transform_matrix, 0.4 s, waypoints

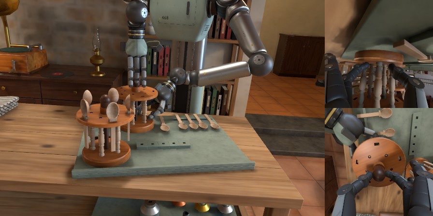R 544 18 210, -1 1 -100, 84 54 0, 25, tips 0 -22 144, 23 78 145, 0 21 146, -23 78 145. L 494 36 50, 77 -29 -57, 36 93 1, 44, tips 0 32 145, 23 -99 132, 0 -30 147, -23 -103 129. Base. Camera 1376 484 451, -86 -36 -35, -41 91 6
right matrix: -0.542 0.841 -0.006 0.544 0.841 0.542 0.013 0.018 0.014 0.002 -1.000 0.210; gripper: 0.025; thumb: 0.000 -0.022 0.144; index: 0.023 0.078 0.145; middle: 0.000 0.021 0.146; ring: -0.023 0.078 0.145
left matrix: -0.534 0.356 0.767 0.494 0.211 0.934 -0.287 0.036 -0.819 0.009 -0.574 0.050; gripper: 0.044; thumb: 0.000 0.032 0.145; index: 0.023 -0.099 0.132; middle: 0.000 -0.030 0.147; ring: -0.023 -0.103 0.129
base: 0.000 0.000 0.000

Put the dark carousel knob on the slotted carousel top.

right matrix: 0.083 0.997 -0.004 0.545 0.996 -0.083 0.013 0.015 0.012 -0.005 -1.000 0.209; gripper: 0.011; thumb: 0.000 -0.013 0.141; middle: 0.000 0.006 0.141
left matrix: -0.539 0.355 0.764 0.494 0.213 0.935 -0.283 0.037 -0.815 0.010 -0.580 0.047; gripper: 0.046; thumb: 0.000 0.033 0.145; index: 0.023 -0.103 0.129
